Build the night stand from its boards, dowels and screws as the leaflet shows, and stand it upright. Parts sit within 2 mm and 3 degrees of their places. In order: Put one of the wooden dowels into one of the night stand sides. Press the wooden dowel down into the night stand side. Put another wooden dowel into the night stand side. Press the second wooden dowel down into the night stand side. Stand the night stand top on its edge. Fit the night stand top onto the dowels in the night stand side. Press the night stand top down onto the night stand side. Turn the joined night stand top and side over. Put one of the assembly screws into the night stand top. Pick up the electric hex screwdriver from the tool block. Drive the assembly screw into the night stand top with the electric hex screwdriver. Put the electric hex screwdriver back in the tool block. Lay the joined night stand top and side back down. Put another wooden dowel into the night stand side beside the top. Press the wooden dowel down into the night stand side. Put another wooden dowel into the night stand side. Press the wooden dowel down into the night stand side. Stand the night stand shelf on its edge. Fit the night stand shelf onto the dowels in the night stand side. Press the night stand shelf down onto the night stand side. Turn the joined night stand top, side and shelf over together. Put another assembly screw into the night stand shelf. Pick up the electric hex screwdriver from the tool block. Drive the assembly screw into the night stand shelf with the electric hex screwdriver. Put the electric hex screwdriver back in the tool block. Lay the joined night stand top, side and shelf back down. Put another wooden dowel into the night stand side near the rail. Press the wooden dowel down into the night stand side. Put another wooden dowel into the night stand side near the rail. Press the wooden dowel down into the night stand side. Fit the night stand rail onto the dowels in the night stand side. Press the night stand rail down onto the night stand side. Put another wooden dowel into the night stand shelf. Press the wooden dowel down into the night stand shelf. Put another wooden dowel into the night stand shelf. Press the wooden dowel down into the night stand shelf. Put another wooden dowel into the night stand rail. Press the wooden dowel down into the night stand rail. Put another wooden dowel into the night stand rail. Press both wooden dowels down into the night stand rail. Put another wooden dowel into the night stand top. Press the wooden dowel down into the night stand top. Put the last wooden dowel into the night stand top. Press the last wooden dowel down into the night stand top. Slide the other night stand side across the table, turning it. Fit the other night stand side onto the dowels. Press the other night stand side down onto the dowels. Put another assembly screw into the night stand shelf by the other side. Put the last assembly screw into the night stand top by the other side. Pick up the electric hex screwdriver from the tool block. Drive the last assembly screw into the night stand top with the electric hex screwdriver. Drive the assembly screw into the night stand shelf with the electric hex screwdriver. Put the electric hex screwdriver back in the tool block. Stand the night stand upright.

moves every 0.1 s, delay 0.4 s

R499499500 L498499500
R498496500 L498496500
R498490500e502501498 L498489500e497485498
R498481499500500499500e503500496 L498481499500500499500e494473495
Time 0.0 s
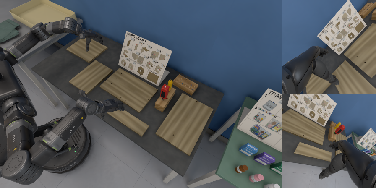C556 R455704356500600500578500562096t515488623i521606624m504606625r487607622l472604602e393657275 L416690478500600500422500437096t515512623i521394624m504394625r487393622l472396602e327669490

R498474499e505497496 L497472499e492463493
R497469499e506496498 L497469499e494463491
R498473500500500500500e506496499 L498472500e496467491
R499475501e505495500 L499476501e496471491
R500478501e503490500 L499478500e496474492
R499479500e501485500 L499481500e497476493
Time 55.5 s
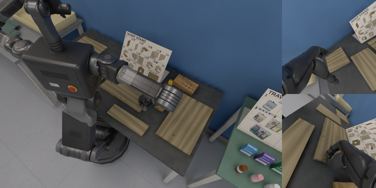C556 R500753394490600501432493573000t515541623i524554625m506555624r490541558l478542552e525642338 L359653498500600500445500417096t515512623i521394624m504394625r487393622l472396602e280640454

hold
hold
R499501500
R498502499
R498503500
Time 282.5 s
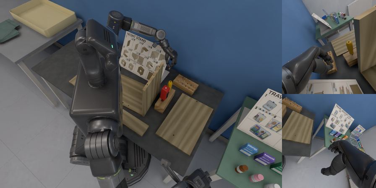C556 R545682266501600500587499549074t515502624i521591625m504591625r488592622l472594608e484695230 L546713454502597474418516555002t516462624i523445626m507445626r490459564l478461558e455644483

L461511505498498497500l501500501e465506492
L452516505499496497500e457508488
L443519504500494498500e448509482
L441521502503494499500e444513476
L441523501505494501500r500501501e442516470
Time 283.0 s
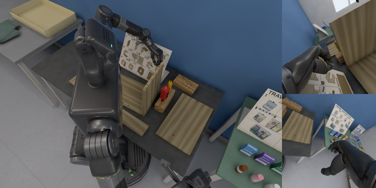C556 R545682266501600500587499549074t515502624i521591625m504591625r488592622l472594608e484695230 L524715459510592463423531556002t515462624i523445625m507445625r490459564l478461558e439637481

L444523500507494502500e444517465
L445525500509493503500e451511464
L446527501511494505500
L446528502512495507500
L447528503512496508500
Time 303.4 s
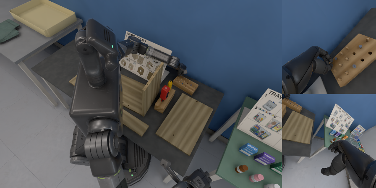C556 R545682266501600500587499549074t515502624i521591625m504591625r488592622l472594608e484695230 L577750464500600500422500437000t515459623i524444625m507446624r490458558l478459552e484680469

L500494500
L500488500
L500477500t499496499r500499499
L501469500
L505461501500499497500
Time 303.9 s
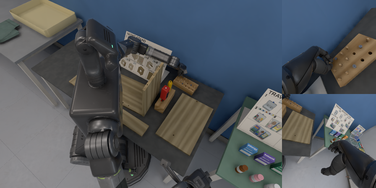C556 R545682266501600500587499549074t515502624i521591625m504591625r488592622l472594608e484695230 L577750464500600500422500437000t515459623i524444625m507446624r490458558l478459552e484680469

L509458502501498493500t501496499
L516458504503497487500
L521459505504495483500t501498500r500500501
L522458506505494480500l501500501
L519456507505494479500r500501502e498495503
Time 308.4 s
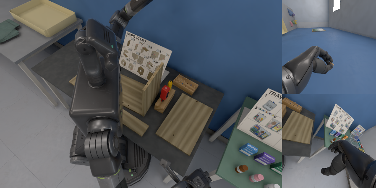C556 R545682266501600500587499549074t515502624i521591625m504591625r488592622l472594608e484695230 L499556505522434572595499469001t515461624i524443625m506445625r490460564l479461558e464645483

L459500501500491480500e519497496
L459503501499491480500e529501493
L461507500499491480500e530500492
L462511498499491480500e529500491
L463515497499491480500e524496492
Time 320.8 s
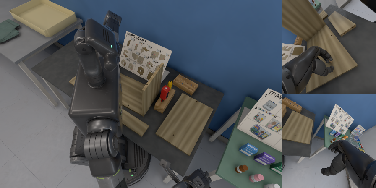C556 R545682266501600500587499549074t515502624i521591625m504591625r488592622l472594608e484695230 L436755440500600499415500552016t515469624i524437626m506438625r490460566l479461559e453646483

L501512504i501497501
L500511502i501497501
L500508501i501494502
Li502492503
Li502490503
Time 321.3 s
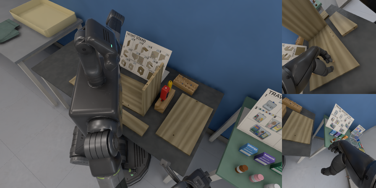C556 R545682266501600500587499548074t515502624i521591625m504591625r488592622l472594608e484695230 L437752443499600500415499552014t515469624i523441624m506438625r490460566l479461559e457644483

Li502488503
Li502487503
Li502486504
Li502484504
Li503483504
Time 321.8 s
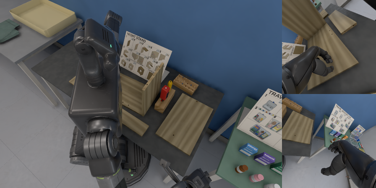C556 R545682266501600500587499549074t515502624i521591625m504591625r488592622l472594608e484695230 L436755443499600500415500552012t515469624i523445623m506438625r490460566l479461559e455645483

Li503483503
L505501498i503482503
L505495498i503481503
L504487498
L506480497e515492501
L508479495i500495501
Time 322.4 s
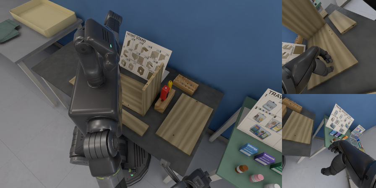C556 R545682266501600500587499549074t515502624i521591625m504591625r488592622l472594608e484695230 L435755443499600500415499552013t515469624i523443624m506438625r490460566l479461559e455645483

L507485496i499505500
Li498511499
Li499511498
Li499507498
hold
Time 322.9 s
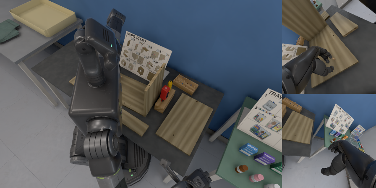C556 R545682266501600500587499548074t515502624i521591625m504591625r488592622l472594608e484695230 L438749442500600500415500552023t515469624i526424627m506438625r490460566l479461559e460642483

hold
hold
hold
hold
hold
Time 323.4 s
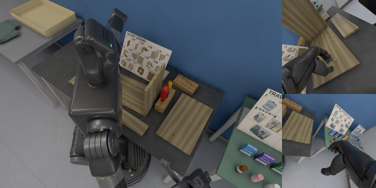C556 R545682266501600500587499549074t515502624i521591625m504591625r488592622l472594608e484695230 L438748442500600500415500552016t515469624i524437625m506438625r490460566l479461559e462642483

hold
L503505499
L506510498
L506512498
L504510499
hold
L501502499
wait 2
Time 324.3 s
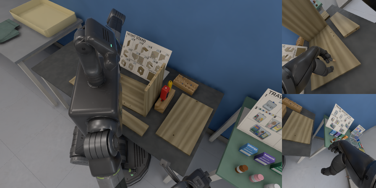C556 R545682266501600500587499549074t515502624i521591625m504591625r488592622l472594608e484695230 L439751441500600500415500552016t515469624i524437625m506438625r490460566l479461559e459642483

L501499500
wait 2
L501499498
L501499497
L501500497
L500501499
L500503500
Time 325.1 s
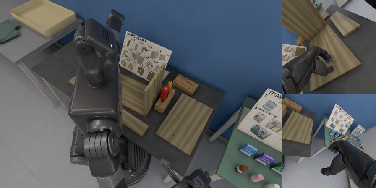C556 R545682266501600500587499549074t515502624i521591625m504591625r488592622l472594608e484695230 L440752441500600500415500552016t515469624i524438625m506438625r490460566l479461559e458643483

L500504500
L500505500
L499506501i501498501
hold
Li501497502
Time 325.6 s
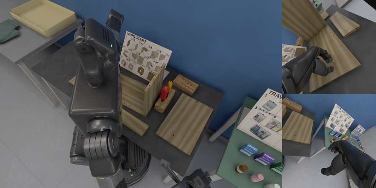C556 R545682266501600500587499549074t515502624i521591625m504591625r488592622l472594608e484695230 L440753440500600500415500552016t515469624i523439625m506438625r490460566l479461559e457643483

Li501496503
hold
Li501495502
Li501494502
hold
Li502493502
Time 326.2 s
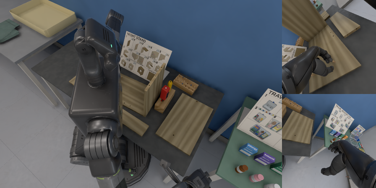C556 R545682266501600500587499548074t515502624i521591625m504591625r488592622l472594608e484695230 L440753440501600499414501552015t515469624i523440625m506438625r490460566l479461559e457644483

L499506501
L499508501i502492502
L499509501
hold
Li502491502
Li502490502
hold
Li502490502
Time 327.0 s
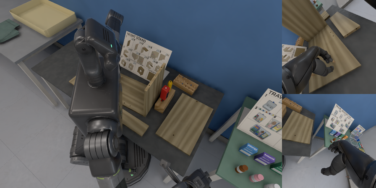C556 R545682266501600500587499549074t515502624i521591625m504591625r488592622l472594608e484695230 L440753440501600499414501552015t515469624i523440625m506438625r490460566l479461559e456644483

Li502489502
hold
Li502489503
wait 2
Li503489504
hold
R500498501e500498495 L500505501i503488504
R498496501e498494492 L500502501
R497494501e496491490 L500496501i503487503
R496492500e494489490 L503489500
R496493500e494489490 L514483498501499501500i499503499
R497494499e494490491 L528481496500497501500i498509498e528484498
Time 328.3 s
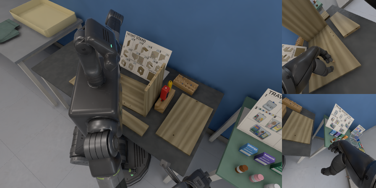C556 R545682266501600500587499548074t515502624i521591625m504591625r488592622l472594608e484694230 L440753440500600499414501552015t515469624i524439625m506438625r490460566l479461559e457644483

R498495499e494490491 L545484494499495502500i498509497
R498495500e494490491 L555489492498494502500
R497495500e493490491 L562492491497494503500
R496495500e494490492 L562493491497493503500e519473492
R496494500e494490492 L557494493498494502500e503473495
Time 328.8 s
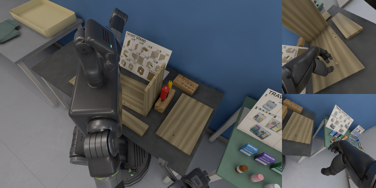C556 R543679266501600500587499548074t515502624i521591625m504591625r488592622l472594608e482690225 L444748440499600500414499551019t515469624i525433627m506438625r490460566l479461559e465641483

R496495500e494490493 L549494493498494501500e491478498
R497495500e494489493 L536495495499496501500e488485500
R499497500e494491494 L525497497499497501500e487491501
R500498500e496494496 L514499498e490496501
hold
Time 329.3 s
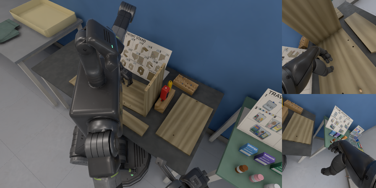C556 R541677266501600500587499549074t515502624i521591625m504591625r488592622l472594608e479685221 L472744436495600496409497541016t515469624i524437625m506438625r490460566l479461559e476629479

L502499500
hold
hold
hold
hold
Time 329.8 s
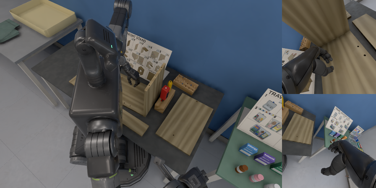C556 R540675266501600500587499548074t515502624i521591625m504591625r488592622l472594608e477681218 L482743434494600494407496538016t515469624i524437625m506438625r490460566l479461559e472624480

R502501500 L500500501
R503501500
hold
L501500500
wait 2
Lt500501500i500499501
Lt500509502i499489503m499505496
Lt500524502i498474502m499518478
Lt500535500i495465499m500520460
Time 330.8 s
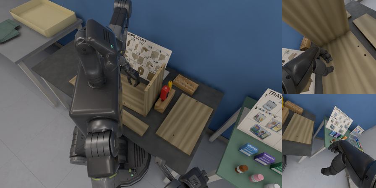C556 R540675266501600500587499549074t515502624i521591625m504591625r488592622l472594608e477681218 L482743435494600494407496538016t515469624i524437625m506438625r490460566l479461559e472624480

Lt500533497i495469496m501510458
Lt500521496i493483496m501501476
Lm500500491
Lm500499496
Lm500499497
hold
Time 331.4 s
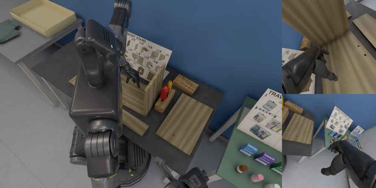C556 R540675266501600500587499549074t515502624i521591625m504591625r488592622l472594608e477681218 L482743435494600494407496538064t515506625i519397625m506458581r490460566l479461559e472624480

hold
Rt500498500i499503500m500493499r500498500
Rt500494500i497507500m500474489r500480496l501490503
Rt500489500i495511499m501460471r501460480l504464498
Rt500489499i495511498m502463459r502454457l507446476
Rt501492498m502480463r502471454l505460455
Rt501497499r501490468l501484458
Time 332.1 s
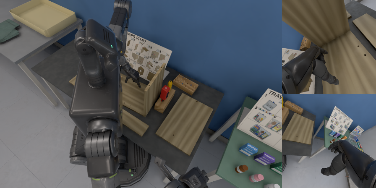C556 R540675266501600500587499549074t515502624i521592625m504589625r488591622l472594608e477681218 L482743435494600494407496538071t515512623i515395624m506456575r490460566l479461559e472624480

Rl500501476
Rm500500497r500500495l501501494
Rl501500498
Rl500500498
Rl500500498 B498502503
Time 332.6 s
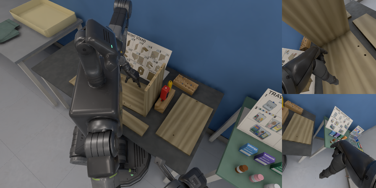C556 R540675266501600500587499548071t515488623i515606624m506544577r490540571l478538569e477681218 L482743435494600494407496538071t515512623i515395624m506456575r490460566l479461559e472624480

B492506510
R500499501 B485511518
B479516527
B473520534
B466524542
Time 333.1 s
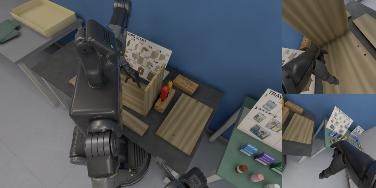C556 R541676267501600500587499549072t515488623i515606624m506544574r490540566l478539560e477681219 L482743435494600495407496537071t515512623i515395624m506456575r490460566l479461559e471624480

B460528549
B455532556
B451535561
B447537565
B444538568
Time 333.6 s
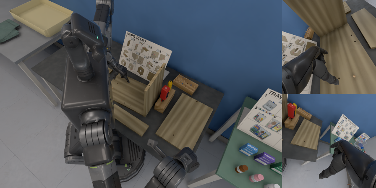C556 R535676287500600500581500559072t515488623i515606624m506544574r490540566l478539560e477681229 L456743446494600494403496526071t515512623i515395624m506456575r490460566l479461559e445624488

B441540572
B440540573
L500499499 B440540574
B439541575
B441540572
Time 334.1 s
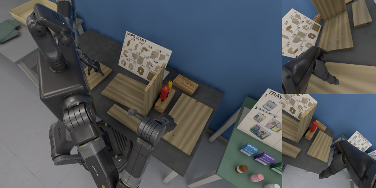C556 R517676323500600500565500576072t515488623i515606624m506544574r490540566l478539560e474681252 L403743459496600492400496502071t515512623i515395624m506456575r490460566l479461559e384624497

B442540571
B445538568
B449535563
B452533558
B458530552
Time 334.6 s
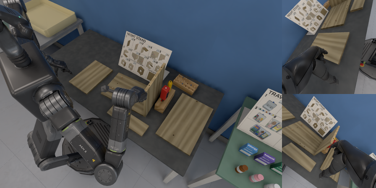C556 R486675356501600500542500591072t515488623i515606624m506544574r490540566l478539560e465681278 L340743458498600492403497476071t515512623i515395624m506456575r490460566l479461559e312624490

B463526546
B469522539
B475518531
B482514523
B488509515
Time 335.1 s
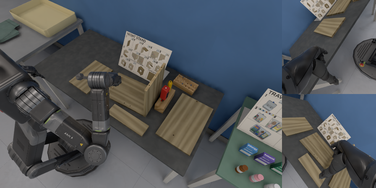C556 R455675377501600501521499598072t515488623i515606624m506544574r490540566l478539560e451681296 L291743445501600492411497455071t515512623i515395624m506456575r490460566l479461559e255624469

B495504507
hold
hold
hold
hold
